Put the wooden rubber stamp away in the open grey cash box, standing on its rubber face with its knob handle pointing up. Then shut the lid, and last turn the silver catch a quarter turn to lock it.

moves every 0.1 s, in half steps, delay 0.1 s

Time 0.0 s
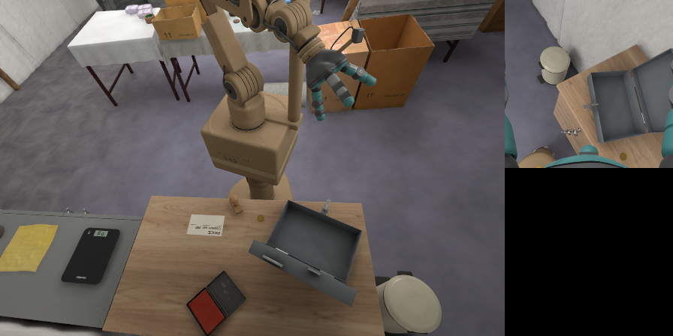C554 R546599367553557437418516445133t500420620i570540620m430540620e447563484

hold
R491502499502502501500t500504500i497498500m503498500
R480506498504508500500t500507500i494496500m506496500
R461514496508516498500t500510500i491495500m509495500
R437522493513524498500t500511499i491495499m509495499
R420526490515530497500t500511499i491495499m509495499
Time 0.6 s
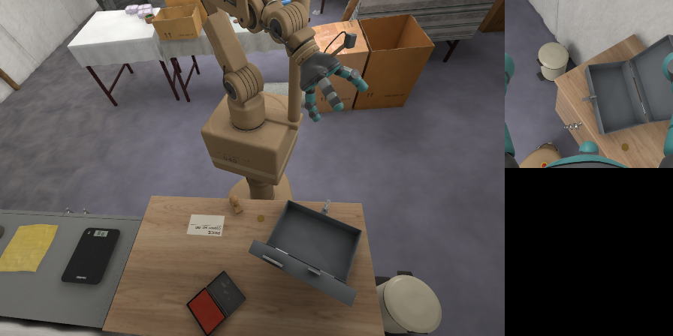C554 R540601366548559436414519453122t500428620i562536620m438536620e447564487

R414528489517534498500t500511499i491495499m509495499
R412532488517534498500t500511500i491495500m509495500
R412532488517534498500t500511500i490494500m510494500
R411532490519534499500t500511500i490494500m510494500
R411530490519534499500t500512500i490494500m510494500
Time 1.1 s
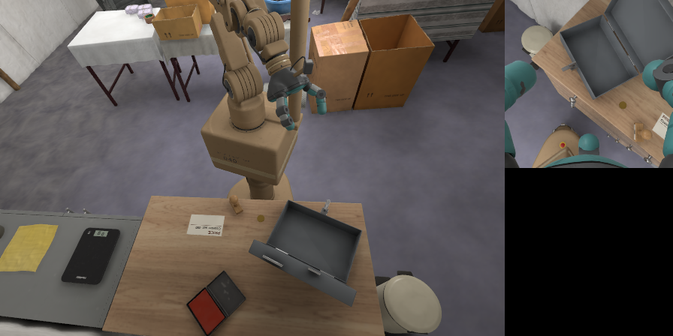C554 R517609364531569434405527484091t500445619i549528620m451528620e453569498

R410530487519536499500t500512500i490494500m510494500
R410530487517536498500t500512500i490494500m510494500
R410530487517534498500t500512500i490494500m510494500
R411532490519534499500t500510500i489494500m511494500
R412532488519534499500t500503499i495497499m505497499
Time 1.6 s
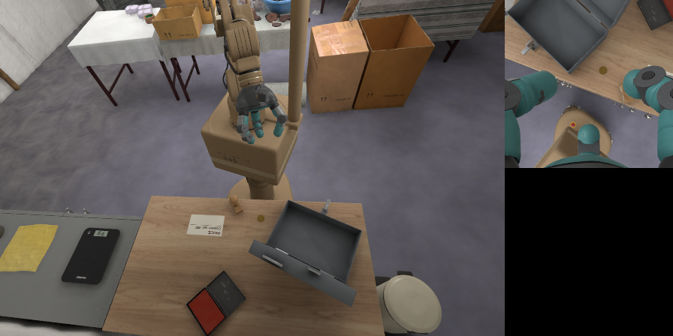C554 R491619361511580441407529521056t500463619i534520620m466520620e472567500

R410530487518536501500t500509496i487493494m513493494
R410530487518534501500t500502500i498499500m502499500
R414528489517532498500t500500501i498499500m502499500
R432524490514528499500t500504499i493496498m507496498
R453516493511520502500t500499501i501501501m499501501
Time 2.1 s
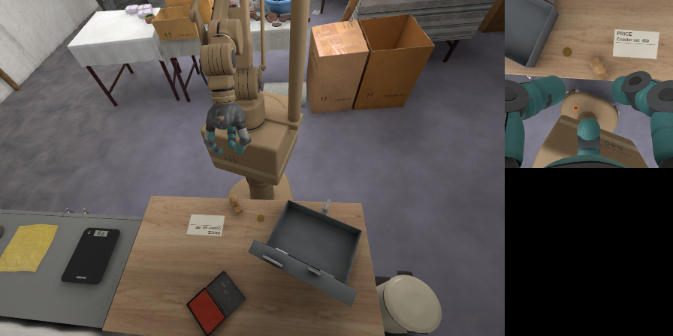C554 R470626358498587451417525549044t500467619i528516618m472516618e482561492

R474508497506510501500t500503499i497498499m503498499
Rt500497501i504502502m496502502
R497500501t500498501
hold
hold
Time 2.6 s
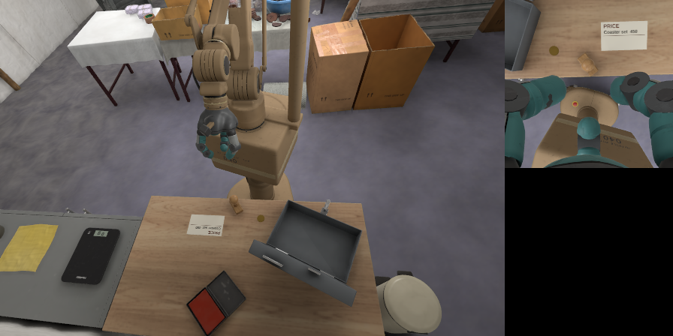C554 R465628357494589455420523555043t500467619i528516619m472516619e484558487

R500502500
R500512500e500512500
R500524500e500526500
R500536500e500538500
R500544500e500540500
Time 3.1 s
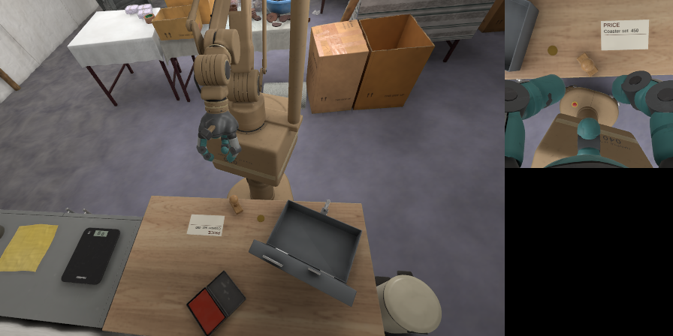C554 R465633357494589455420523555045t500467619i528516619m472516619e484563487

R500552500e499540497
R500546500e499540497
R500540500e500542500
R500540500e500542500
R500542500e500542500
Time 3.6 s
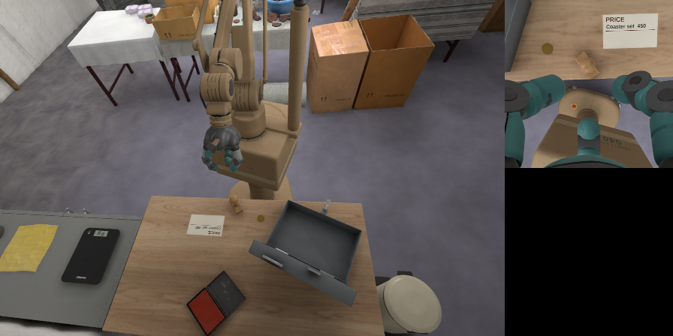C554 R465644357494589455420523555045t500467619i528516619m472516619e484572486

R500542500e500542500
R500542500e500542500
R500540500e500542500
R500540500e500542500
R499540502e501542503
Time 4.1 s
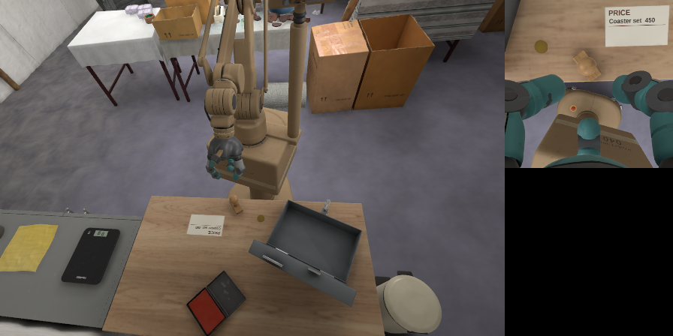C554 R465655357494589455420523555045t500467619i528516619m472516619e484583486

R499540502e500542500
R500540500e500542500
R500542500e500542500
R500538500e500542500
R500530500e501542503
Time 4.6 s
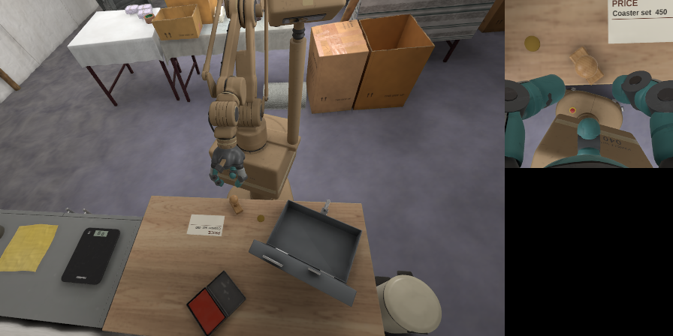C554 R465667357494589455420523555045t500467619i528516619m472516619e484594486

R500520500e500534504
Re501518503
hold
hold
hold
hold
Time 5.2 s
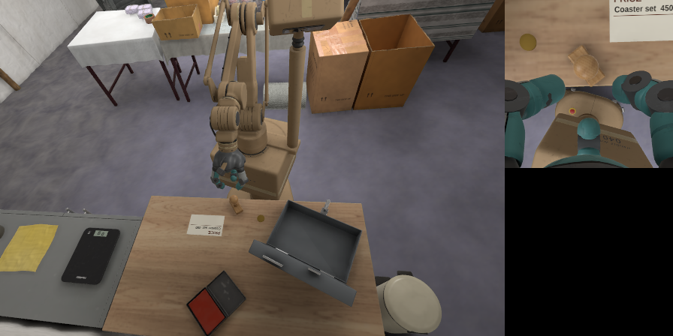C554 R465670357494589455420523555045t500467619i528516619m472516619e484601487

R500508496
R501518491
R500534484
R499544478
R499544478
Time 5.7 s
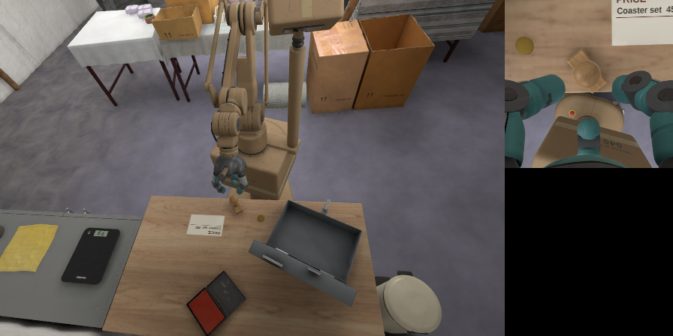C554 R465675355494589455420523555045t500467619i528516619m472516619e484599484

R499540481
R500532484
R501524487
R500516493
R500510496
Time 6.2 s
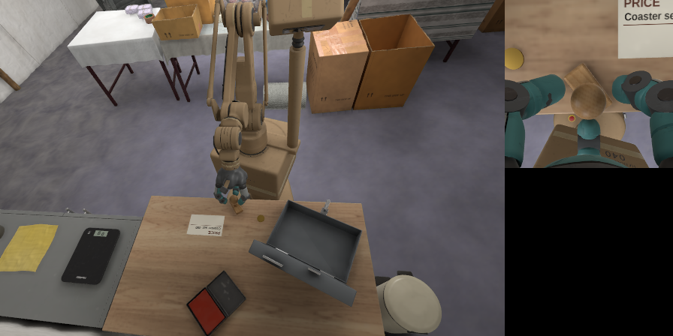C554 R465684350494589455420523555045t500467619i529516619m472516619e482595473

hold
hold
hold
R500500500500502500500t500501500i499499500m501499500
Rt500505500i496498500m504498500
Rt500508500i493496500m507496500
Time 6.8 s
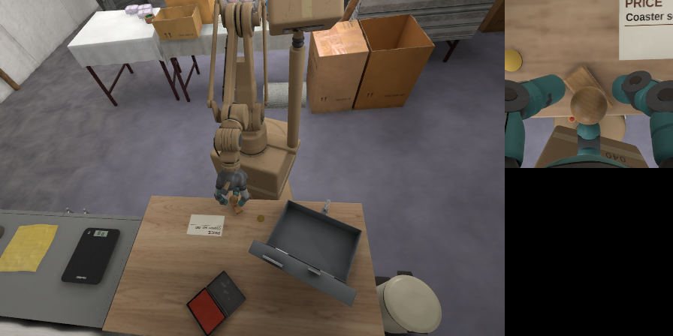C554 R465685350494589455420523556044t500467619i528516619m472516619e481595471

Rt500511500i491495500m509495500
Rt500511500i489494503m511494503
Rt500503498i494497499m506497499
Rt500507496i490494492m510494492
Rt500510492i484491484m516491484
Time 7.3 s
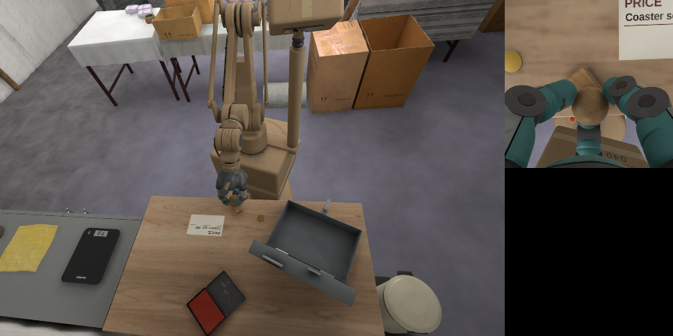C554 R465685350494589455420523556027t500477620i521512623m479512623e481595471

Rt500510494i485491486m515492486
Rt500510494m515491487
hold
R500494500
R500484500500498500500
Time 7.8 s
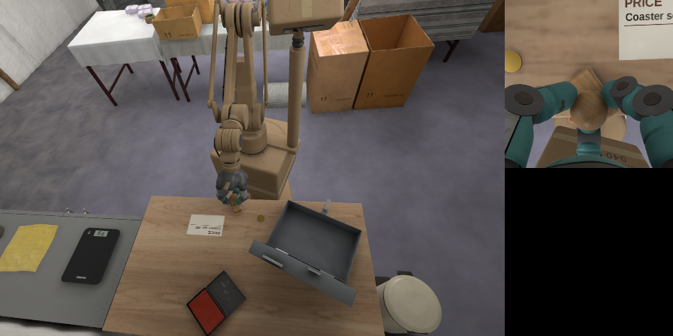C554 R465685350494589455420523556025t500478618i520512619m480512619e481595471

R503468499
R506452497500498500500
R521432487500496500500
R540422475500494500500
R560434461500494500500
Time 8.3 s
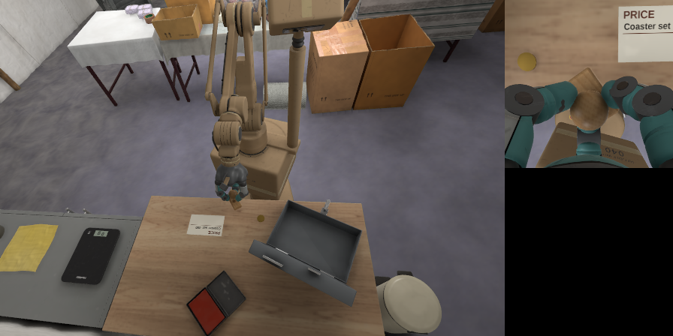C554 R468673348495589455419522554025t500478618i520512619m480512619e480596476

R575454451500494500500
R586476444498494499500
R592492442498494499500
R594500442498494499500
R593504441500494500500
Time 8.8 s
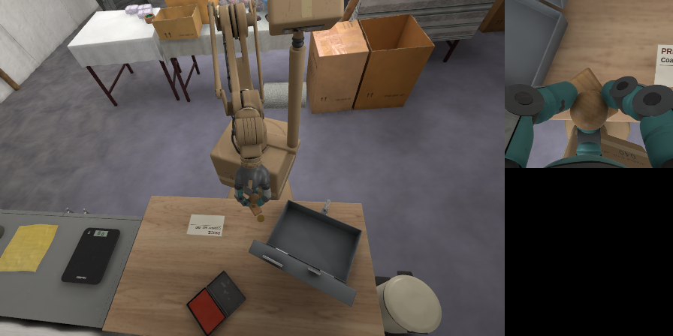C554 R487664336497589455416522550025t500478618i520512619m480512619e476593465

R593506441501492498500
R592506442499492497500
R588506445498494499500
R580504450500494500500
R563504460
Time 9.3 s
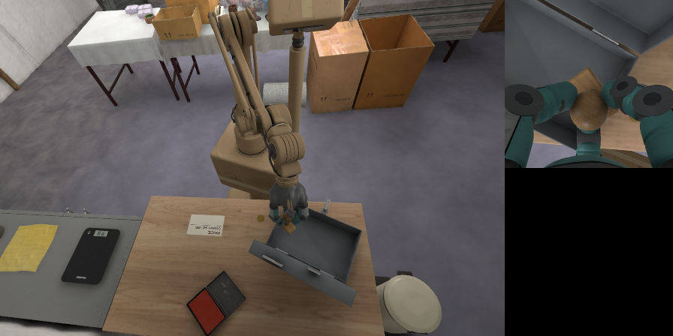C554 R514666319500589455413522545025t500478618i520512619m480512619e480592440

R537502476
R517500491498498499500
hold
R500498500
hold
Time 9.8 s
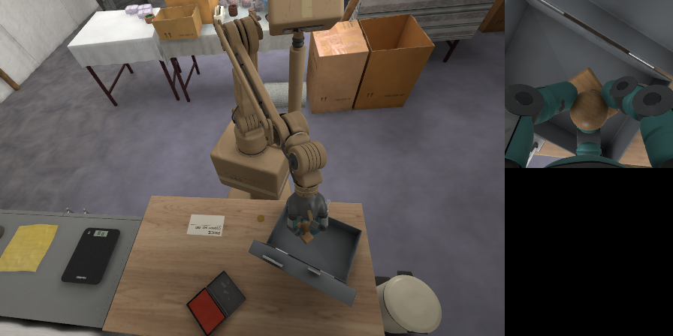C554 R521666314501589455413522543025t500478618i520512619m480512619e482592436

hold
hold
R499510502
R499524502
R500544500
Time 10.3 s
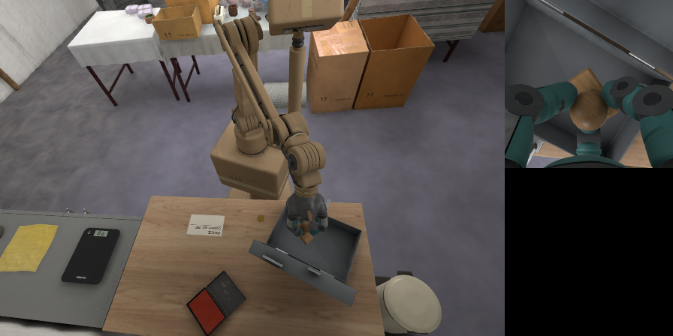C554 R521668314501589455413523543025t500478618i520512619m480512619e482592436

R500558500
R500560500
R500552500
R500538500
R499524502
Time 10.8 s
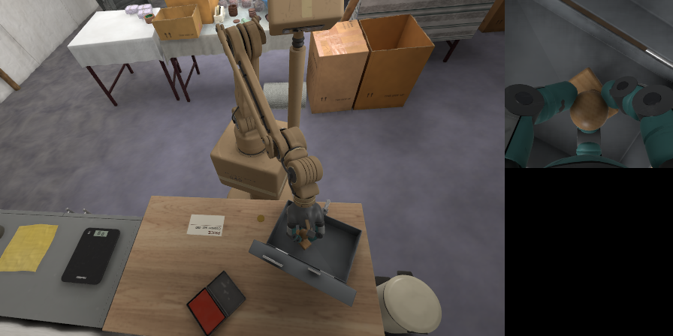C554 R521683314501589454413523543025t500478618i520512619m480512619e485593430

R499514502
R500508500
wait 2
Rt500507496i488493492m512493491
R500498500t500502499i496498498m504497498
Rt500499500i500500499m500500499
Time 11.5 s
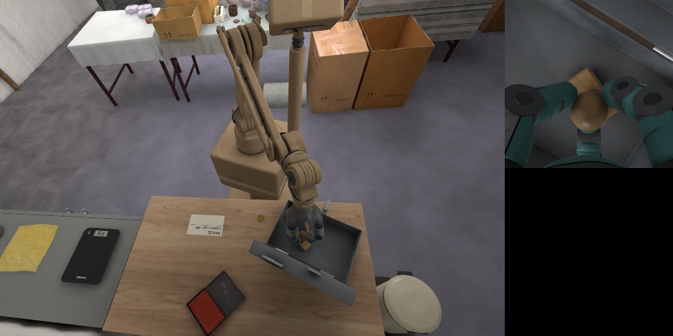C554 R521685314501589455413523543025t500478618i520512619m480512619e485594429

R500498500i501500500m499500500
Rt500499500
Ri500500499m500500499
Rt500497499i502501499m498501499
Rt500492500i506504499m493504499
Rt500487501i510506500m489506500
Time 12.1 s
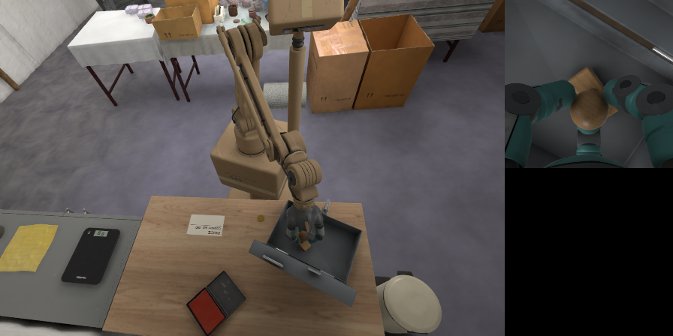C554 R521685314501589455413523543031t500475618i523513619m478513619e485594429

R499498502t500487502i511506501m489506501
R500492504t500489501i510506501m490506501
R499484506
R498464508
R492444509
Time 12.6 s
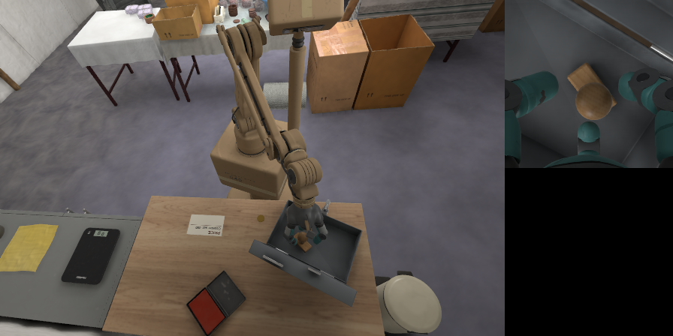C554 R521683314501589455413522543058t500460620i534520619m466520620e485593430

R486420508498506496500
R482404503495512493500
R479396497492514490500
R475394492491514492500
R471396483491516492500
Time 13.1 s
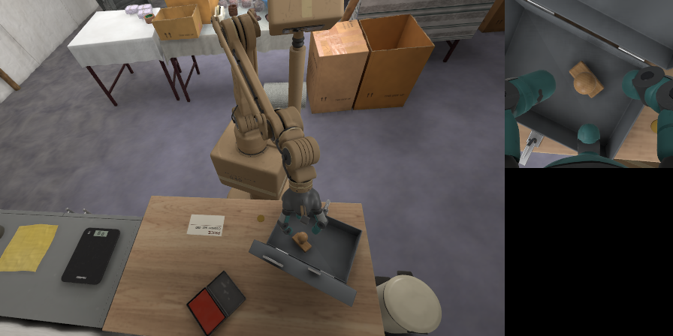C554 R518661315501588452417528548062t500459620i536521620m464521620e480592441

R470400473491516492500
R467414453491516492500
R463428432489516491500
R463450416492516490500
R465468413491514492500
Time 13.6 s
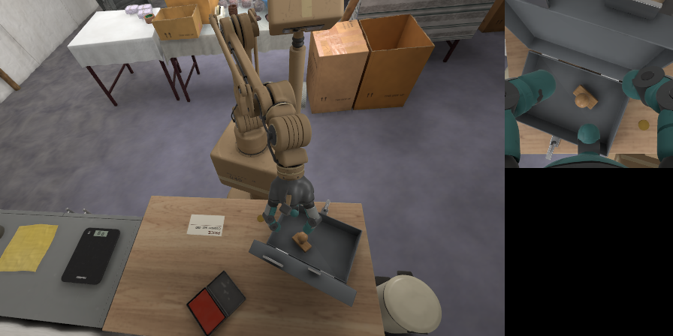C554 R508636304501583445428539557062t500459620i536521620m464521620e481592437

R473484431492510493500
R482490455495506497500
R492496479497504498500
hold
hold
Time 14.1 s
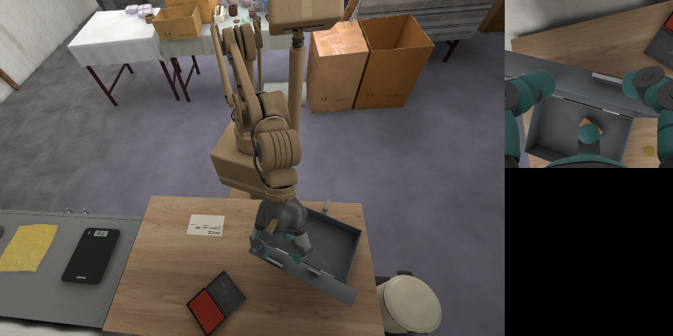C554 R503633290500581441434544561062t500459620i536521620m464521620e482593429

hold
R498508496
R497520494
R494536487
R493544484
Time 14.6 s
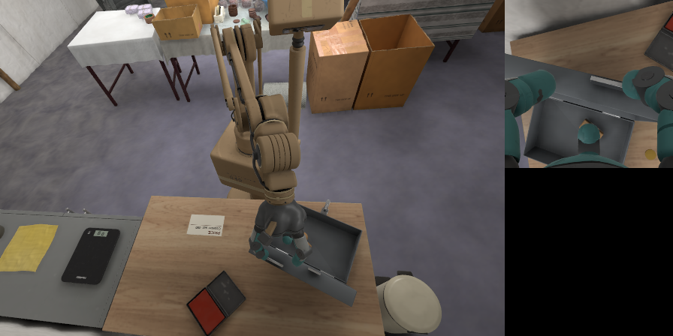C554 R503635290500581441434544561062t500459620i536521620m464521620e482593429

R495542485
R496534491
R497522494
R498512499502500501500
R506500510503500502500
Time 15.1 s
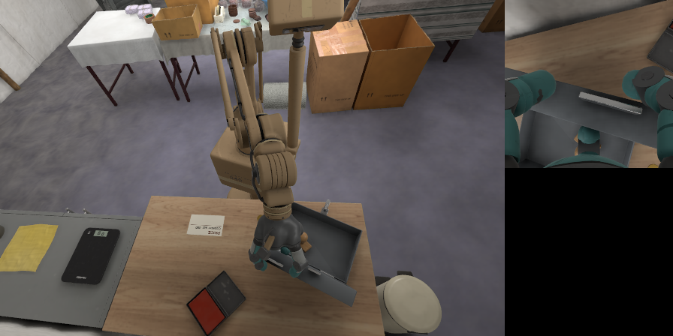C554 R501645286500581441434544561062t500459620i536521620m464521620e482594425

R514488524506502501500
R525478545510504503500
R535474562514504504500
R541478573516504505500
R542486575518506506500i499499500
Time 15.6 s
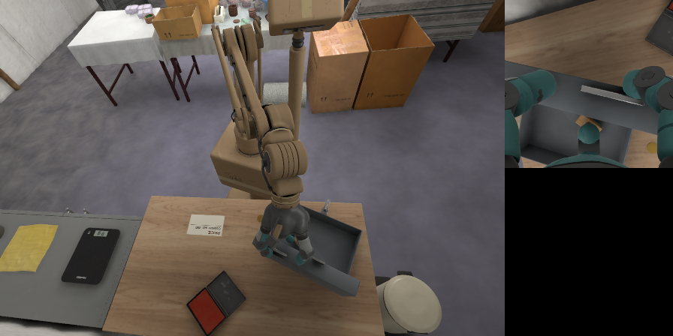C554 R507641297497586448434537566063t500459620i537521620m464521620e482593431

R543498574515502506500
R544508572510496506500
R543522569500484504500
R543536565490472506500
R542548559485468505500
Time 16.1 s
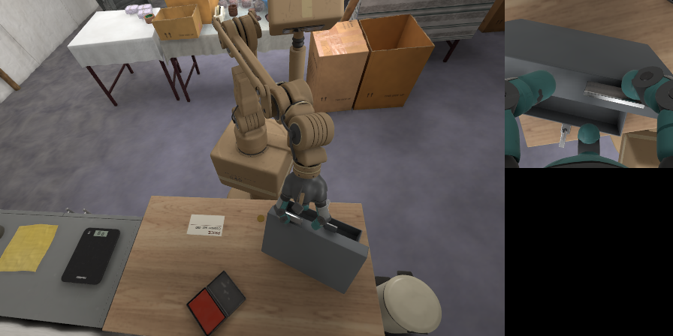C554 R518642314493589454430529566062t500459620i536521619m464521620e481592440

R541560549486466504500i501500501
R538570543487464502500
R533572538486464504500i504502502
R527570537486466504500
R523568532487470502500i501501500
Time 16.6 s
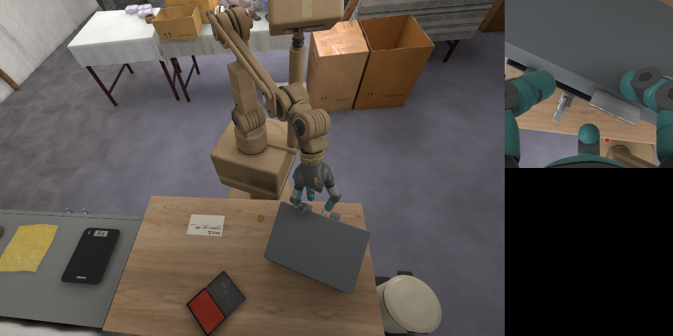C554 R529659329506581441411531534062t500459620i536521620m464521620e474592454

R515562522492480502500
R510552515
R507540509500498500500
R501530505
R499518502
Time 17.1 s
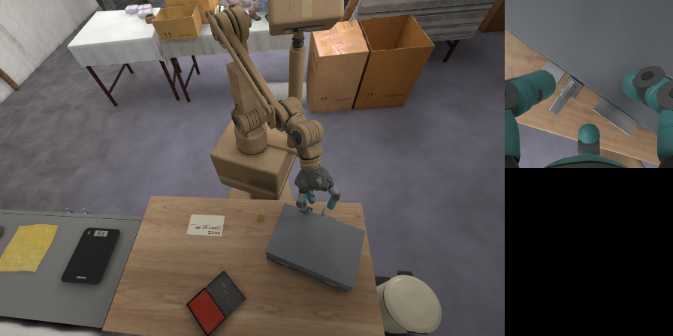C554 R532673334512578438408531522062t500459620i536521619m464521620e475592453

R500510500
R500508500
R499506502
R499506502
R500506500
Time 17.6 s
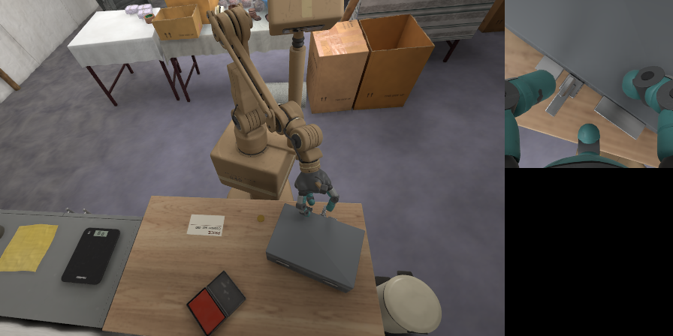C554 R532676334512578438408531522062t500459620i536521619m464521620e475592452

R502506501
R502506501
hold
R500502500
R503500506
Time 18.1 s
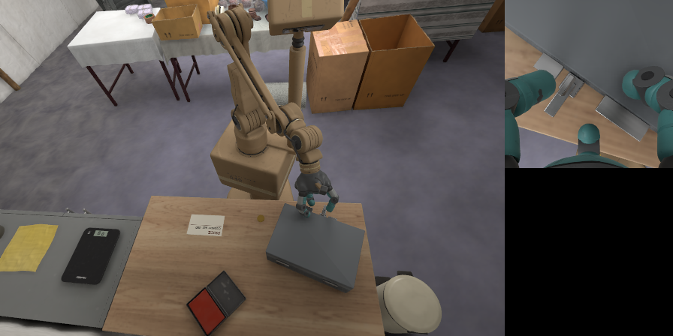C554 R532677334512578438408531522062t500459620i536521619m464521620e476592451

R511498513
R523496516
R532494516
R532494509
R523496504
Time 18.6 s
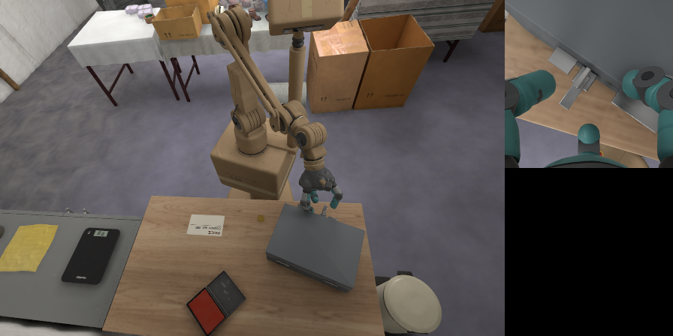C554 R537677337512578438408531522062t500459620i536521619m464521620e475592451

R512498500
hold
hold
R497500494500498500500
R495500488500496500500
